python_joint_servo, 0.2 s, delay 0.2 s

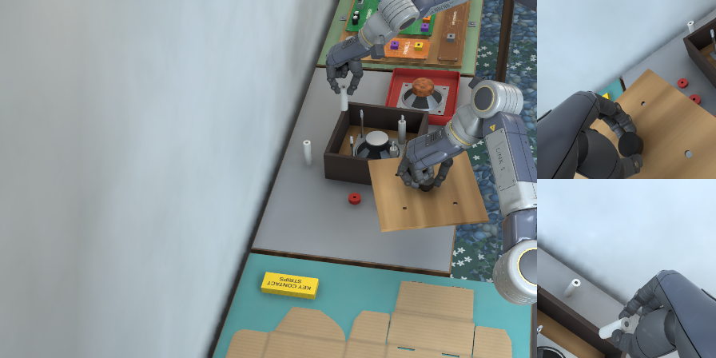R joints 35 89 -81 83 56 -74 55, 625 -159 163, 5 0 -100, 100 -8 5, 5, tips 15 31 124, 16 58 126, 7 45 66, -10 42 59, -21 41 53. L joints 48 77 -63 124 57 -104 60, 430 164 192, 0 0 -100, -100 0 0, 24, tips 15 -27 124, 24 -66 125, 7 -66 125, -11 -43 56, -22 -42 51. Torso joints 510. Base. Camera 424 1342 1288, 19 -71 -67, -98 -17 -10
right.servo_j([0.614, 1.553, -1.422, 1.454, 0.981, -1.290, 0.953])
right.gripper.move(0.005)
right.move_thumb(0.015, 0.031, 0.124)
right.move_index(0.016, 0.058, 0.126)
right.move_middle(0.007, 0.045, 0.066)
right.move_ring(-0.010, 0.042, 0.059)
right.move_little(-0.021, 0.041, 0.053)
left.servo_j([0.840, 1.348, -1.107, 2.170, 1.003, -1.814, 1.055])
left.gripper.move(0.024)
left.move_thumb(0.015, -0.027, 0.124)
left.move_index(0.024, -0.066, 0.125)
left.move_middle(0.007, -0.066, 0.125)
left.move_ring(-0.011, -0.043, 0.056)
left.move_little(-0.022, -0.042, 0.051)
torso.move(0.510)
base.move(0.000, 0.000, 0.000)

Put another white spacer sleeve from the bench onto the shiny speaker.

right.servo_j([0.692, 1.559, -1.435, 1.618, 0.963, -1.373, 1.092])
right.gripper.move(0.000)
right.move_thumb(0.017, 0.043, 0.121)
right.move_index(0.018, 0.045, 0.122)
right.move_middle(0.007, 0.045, 0.063)
right.move_ring(-0.011, 0.043, 0.056)
right.move_little(-0.021, 0.042, 0.051)
left.servo_j([0.839, 1.349, -1.107, 2.168, 1.004, -1.814, 1.054])
left.gripper.move(0.009)
left.move_thumb(0.018, -0.049, 0.117)
left.move_index(0.022, -0.053, 0.121)
left.move_middle(0.007, -0.057, 0.122)
left.move_little(-0.022, -0.042, 0.050)
